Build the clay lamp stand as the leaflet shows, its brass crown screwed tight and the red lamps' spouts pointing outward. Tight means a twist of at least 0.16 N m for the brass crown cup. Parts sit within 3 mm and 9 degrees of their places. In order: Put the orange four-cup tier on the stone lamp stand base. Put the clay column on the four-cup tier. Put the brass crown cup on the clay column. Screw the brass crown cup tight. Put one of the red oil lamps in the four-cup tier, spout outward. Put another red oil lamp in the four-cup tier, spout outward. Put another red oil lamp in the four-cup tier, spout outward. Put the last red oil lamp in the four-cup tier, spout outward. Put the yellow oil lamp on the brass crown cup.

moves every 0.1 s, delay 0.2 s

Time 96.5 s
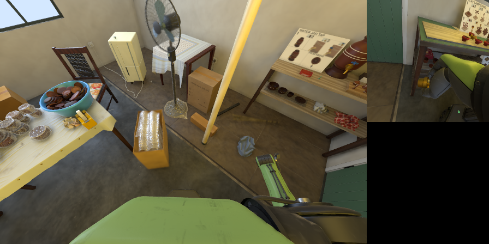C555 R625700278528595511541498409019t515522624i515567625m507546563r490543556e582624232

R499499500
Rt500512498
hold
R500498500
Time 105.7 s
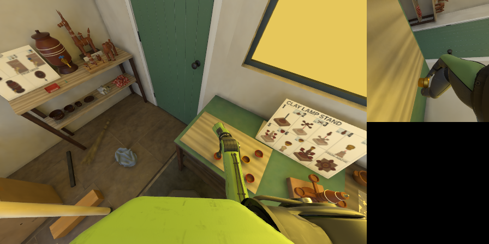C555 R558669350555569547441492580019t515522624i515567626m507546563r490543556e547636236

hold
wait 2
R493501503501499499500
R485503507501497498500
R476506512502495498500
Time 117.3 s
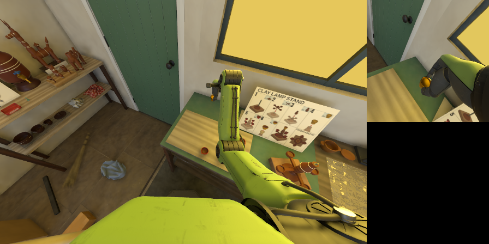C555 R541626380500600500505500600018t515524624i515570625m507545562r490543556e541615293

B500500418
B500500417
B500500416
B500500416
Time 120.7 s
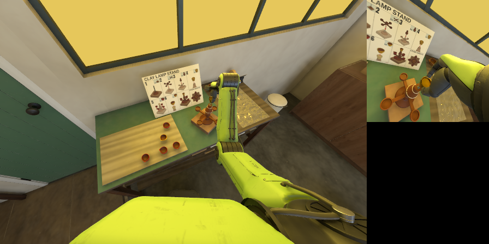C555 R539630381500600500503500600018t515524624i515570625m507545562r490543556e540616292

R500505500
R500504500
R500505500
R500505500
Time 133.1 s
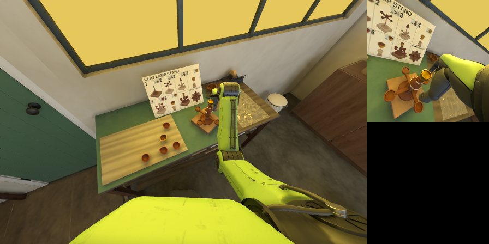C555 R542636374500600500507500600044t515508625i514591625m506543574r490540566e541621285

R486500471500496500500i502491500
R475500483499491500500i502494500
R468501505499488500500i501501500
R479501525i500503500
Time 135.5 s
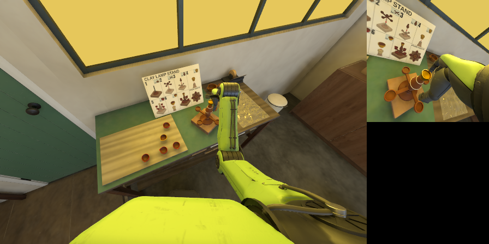C555 R542636374500600500507500600045t515508625i515592625m506543574r490540566e541621285

R486500470500496500500i501490501
R475500483499491500500
R468500505499488500500i501500500
R478501525i500503500
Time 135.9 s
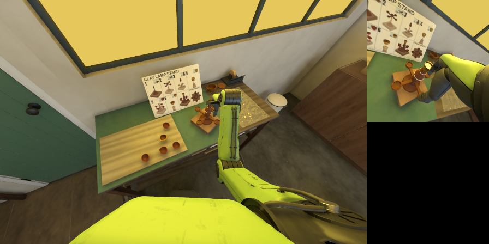C555 R539636364500600501504499600040t515508625i515582625m506543574r490540566e540626279

R499501535500500500500i500504500
R516500528500505500500
R522499513501508500500
R521499499501508500500
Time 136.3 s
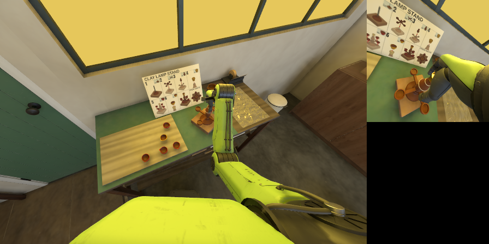C555 R534636372500600499496501600041t515508625i515584625m506543574r490540566e536622284

R519500490500507500500
R514501483500505500500i499495500
R509501478500503500500i500492501
R498500473500500500500i501490501
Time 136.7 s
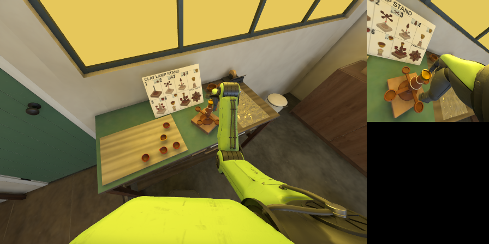C555 R542636374500600500507500600044t515508625i515591625m506543574r490540566e541621285

R486499470500496500500i502491501
R475500483500491500500i502495500
R468501505499488500500i500501500
R479501525499492500500i500503500
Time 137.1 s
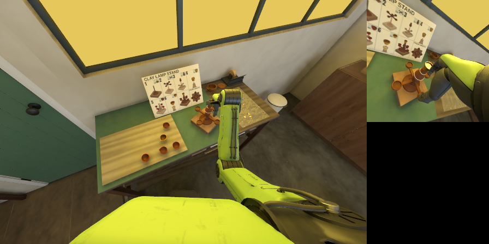C555 R540636365500600500506500600040t515508625i515583626m506543574r490540566e540626279

R500500535500500500500
R516500529500506500500i500502500
R521499513500508500500
R521499499501507500500
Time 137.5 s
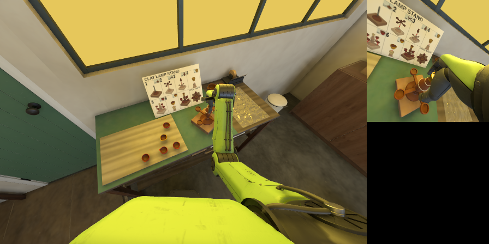C555 R534636372500600500496500600041t515508625i515584626m506543574r490540566e536622284

R519500490501506500500
R514501483500505500500i499495500
R508500478500504500500i499493500
R509500483500504500500i500491500
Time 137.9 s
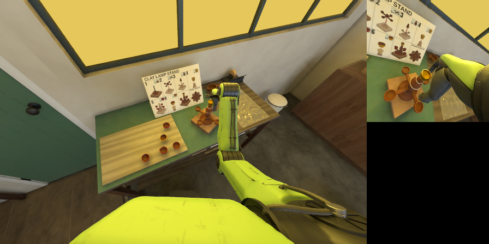C555 R541636375500600500505500600044t515508625i515591625m506543574r490540566e541621285

R513500495500505500500i501489500
R510500513i501497500
R501500528499499500500i501502500
R490501529499495500500
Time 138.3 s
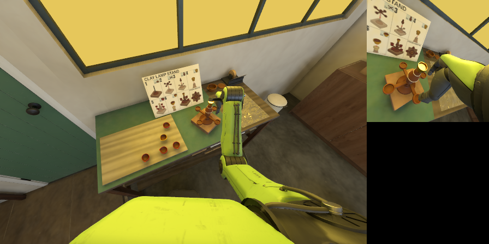C555 R546636370500600501513499599040t515508625i514582625m506543574r490540566e544624282

R481501520500493500500
R481500510501494500500
R488499504501496500500
hold
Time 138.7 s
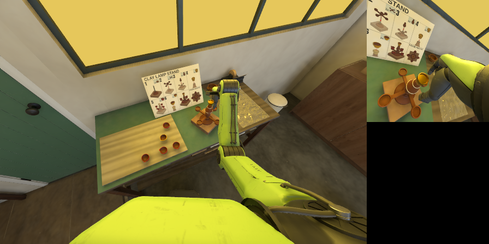C555 R541637380500600499505501600041t515508625i515585625m506543574r490540566e541618289

hold
hold
hold
Ri500499500
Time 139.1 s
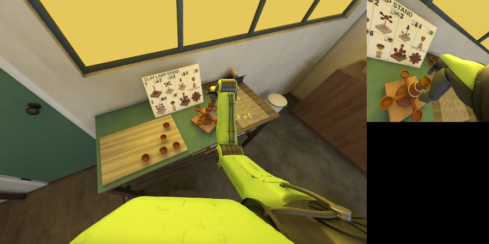C555 R539637381500600500503500600041t515508625i515585625m506543574r490540566e540618290

Rt500504500i500494500
hold
Ri500494500
R499500500t500503500i500495500
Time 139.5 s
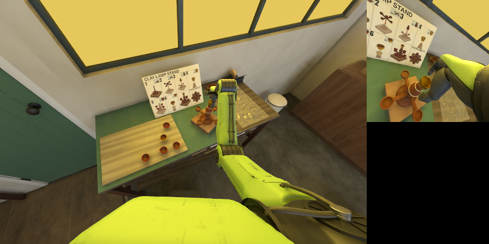C555 R540637381500600500503500600038t515509625i515582625m506543574r490540566e540618290

Rt500503500i500495500
Rt500503500i500496500
Rt500504500i500496500
Rt500504500i500496500
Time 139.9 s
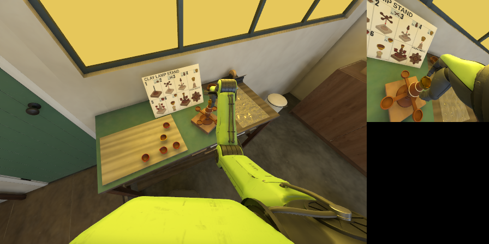C555 R539637381500600500503500600031t515513625i515575625m506543574r490540566e540618290

Rt500505500i500496500
Rt500505500i500496500
Rt500505500i500496500
Rt500505500i500501500
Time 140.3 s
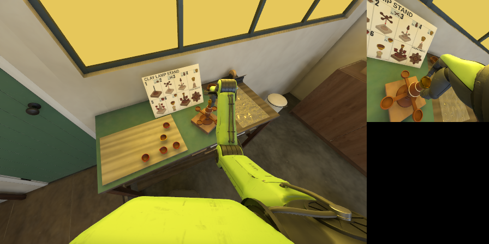C555 R539637381500600500503500600024t515518625i515571625m506543574r490540566e540618290

Rt500505500
Rt500505500
Rt500505499i500494499
Rt501510497i501487497m500500497r500500497
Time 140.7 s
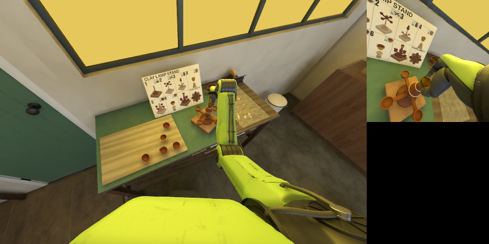C555 R539637381500600500503500600020t515522625i516571625m506543574r490540566e540618290

Rt501516496i502482496
Rt501517496m500500497r500500497
Rm500500497r500500497
Rm500500497
Rm500500497r500500497
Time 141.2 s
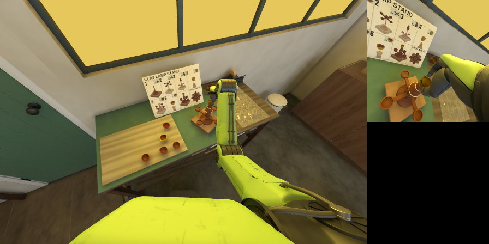C555 R539637381500600500503500600017t516524624i515569625m506543571r490540563e540618290

Rm500500497r500501497
hold
Rm500500497r500501497
hold
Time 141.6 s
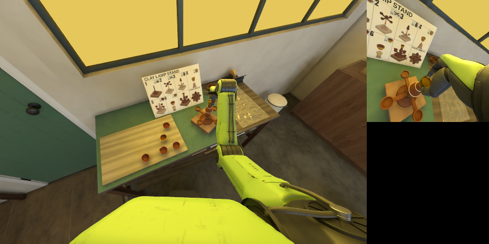C555 R539637381500600500503500600017t516524624i516569625m506543567r490541559e540618290

hold
Rm500501498r500501499
hold
hold
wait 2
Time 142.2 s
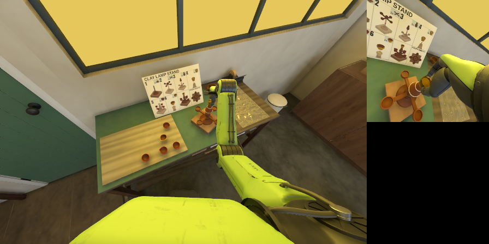C555 R539637381500600500503500600017t516524624i516569625m506544564r490542556e540618290

Rt501515496i502485496m500500501r500500501
Rt500500499i500500499m500500502
Rt499495500i500505500m500500503r500499502
Rt494496500i505504500r500499502
Rt487500500i512500500m500500502r500499503
Rt483506500i517494500m500500502
Rt485509500i514492500r500500502
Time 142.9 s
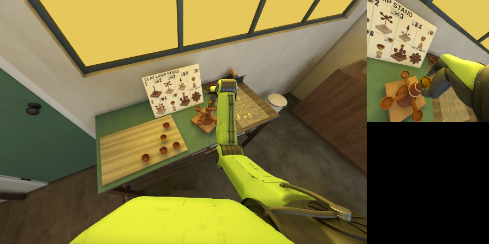C555 R539637381500600500503500600023t514521624i517573625m506544566r490542558e540618290

Rt495511500i506490500m500500502
Rt506514500i496487498
Rt513517498i490483495r500500501
Rt516511500
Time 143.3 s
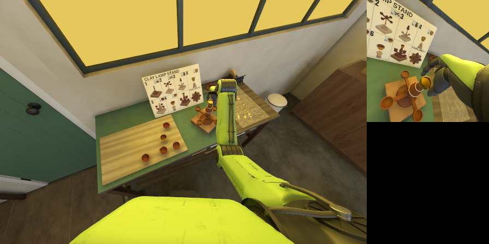C555 R539637381500600500503500600011t496528625i534565625m506544568r490542560e540618290

Rt515510499m500500501
Rt515510499i491486495
Rt515512497
Rt516513496i490486494
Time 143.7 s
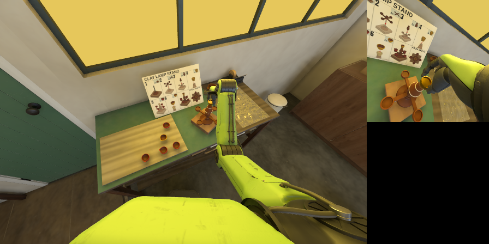C555 R539637381500600500503500600007t501531625i532563625m506544569r490542561e539618290

Rt516515495i491485493
Rt516516495i491485494r500500501
Rt515518494i493483494
Rt515519495
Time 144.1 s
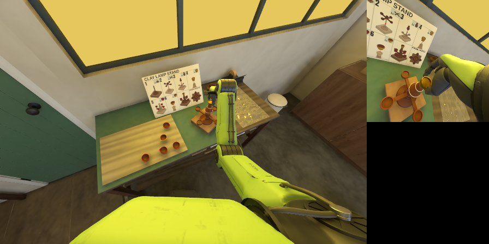C555 R539637381500600500503500600013t505527625i525566626m506544569r490542561e539618290

Rt509499500i496501500
Rt507497500i497503500
Rt505496500i498505500
Rt499497500i502503500
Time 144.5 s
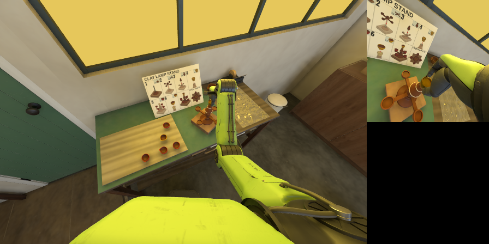C555 R539637381500600500503500600018t513524625i516569625m506544569r490542562e539618290

Rt490499500i510500500
Rt482504500i516495500
Rt481509500i517492500
Rt489510499i510491499
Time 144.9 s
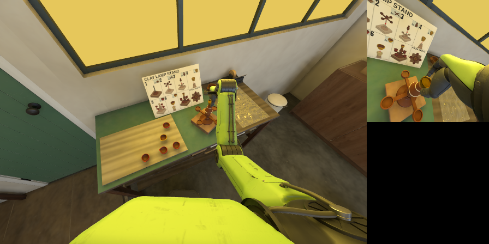C555 R539637381500600500503500600024t514520625i518573626m506544569r490542562e540618290

Rt501513499i500488498
Rt511516499i492484496
Rt514517498i490483495
Rt515510500i492486496
